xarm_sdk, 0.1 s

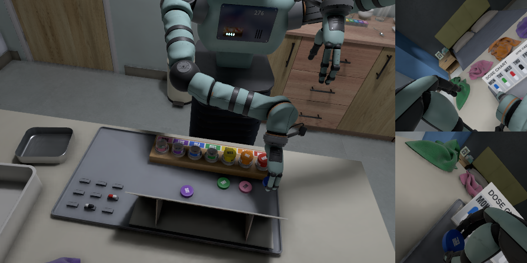R 569 61 69, 0 0 -100, 99 -15 0, 34, tips 13 15 104, 18 63 105, 3 61 105. L 474 109 391, 0 0 -100, -100 0 0, 81, tips 13 10 103, 18 -89 104, 3 -90 105. Base. Camera 1042 -196 721, -71 5 -70, 0 100 7
right.set_servo_cartesian([569.4, 61.3, 69.2, 179.9, -0.2, 81.3])
right.set_gripper_position(354)
right.move_thumb(13.2, 15.5, 104.4)
right.move_index(18.2, 62.5, 105.2)
right.move_middle(3.2, 60.7, 105.4)
left.set_servo_cartesian([474.1, 109.1, 390.5, 179.9, -0.1, -90.0])
left.set_gripper_position(850)
left.move_thumb(12.7, 10.3, 103.3)
left.move_index(17.8, -89.0, 104.3)
left.move_middle(3.4, -89.5, 105.2)
base.move(0.0, 0.0, 0.0)

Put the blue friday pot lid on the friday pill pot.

right.set_servo_cartesian([551.1, 26.4, 95.0, 180.1, 0.0, 81.3])
right.set_gripper_position(196)
right.move_thumb(13.7, 27.4, 102.3)
right.move_index(17.9, 56.3, 104.3)
right.move_middle(3.5, 54.8, 104.0)
left.set_servo_cartesian([473.8, 108.5, 390.6, 179.9, 0.0, -90.0])
base.move(0.2, 0.0, 0.0)
